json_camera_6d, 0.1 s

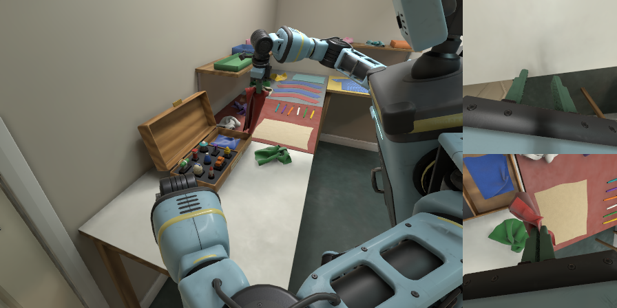R 122 -283 996, 6 61 79, 37 -75 55, 3. L -111 252 572, -3 84 54, 73 39 -57, 40. Base. Camera 1374, 3 -84 -55
{"right": {"position": [0.122, -0.283, 0.996], "rotation": [-0.927, -0.261, 0.271, 0.371, -0.746, 0.553], "gripper": 0.003}, "left": {"position": [-0.111, 0.252, 0.572], "rotation": [0.687, -0.377, 0.621, 0.726, 0.389, -0.568], "gripper": 0.040}, "base": [0.000, 0.000, 0.000]}

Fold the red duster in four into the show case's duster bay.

{"right": {"position": [0.101, -0.301, 1.031], "rotation": [-0.931, -0.264, 0.252, 0.357, -0.801, 0.481], "gripper": 0.005}, "left": {"position": [-0.111, 0.253, 0.571], "rotation": [0.687, -0.377, 0.621, 0.726, 0.389, -0.567], "gripper": 0.040}, "base": [0.000, 0.000, 0.000]}
